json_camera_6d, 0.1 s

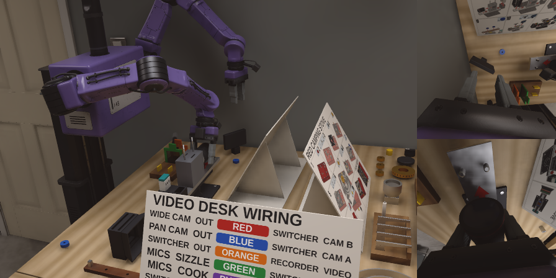R -24 76 1555, -8 100 1, 92 8 -38, 60. L 118 -163 1728, 8 92 37, -63 33 -70, 39. Base. Camera 755, -8 -92 -37
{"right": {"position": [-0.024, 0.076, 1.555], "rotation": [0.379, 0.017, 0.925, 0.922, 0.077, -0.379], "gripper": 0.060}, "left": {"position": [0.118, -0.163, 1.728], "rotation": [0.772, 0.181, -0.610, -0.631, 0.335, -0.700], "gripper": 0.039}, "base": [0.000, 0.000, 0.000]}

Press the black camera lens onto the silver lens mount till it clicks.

{"right": {"position": [-0.025, 0.076, 1.552], "rotation": [0.379, 0.017, 0.925, 0.922, 0.077, -0.379], "gripper": 0.050}, "left": {"position": [0.118, -0.163, 1.728], "rotation": [0.772, 0.181, -0.610, -0.631, 0.335, -0.700], "gripper": 0.039}, "base": [0.000, 0.000, 0.000]}
